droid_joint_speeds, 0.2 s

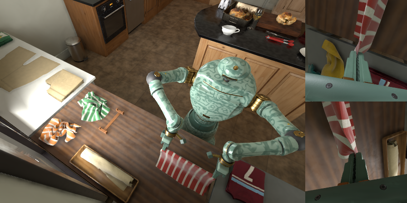R joints 129 31 -114 97 -114 79 -47, 613 -154 984, 41 -1 -91, 91 0 41, 2. L joints 130 31 -115 97 -113 80 -48, 609 155 984, 40 1 -92, -92 1 -40, 3. Torso joints 231. Base. Camera 941 -66 1920, -51 -28 -81, -50 86 2

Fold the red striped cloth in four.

[-0.06, 0.16, -0.06, 0.48, -0.28, -0.10, 0.45, 0.95, -0.06, 0.15, -0.08, 0.51, -0.32, -0.11, 0.49, 0.95, 0.000, 0.000, 0.000, 0.00]
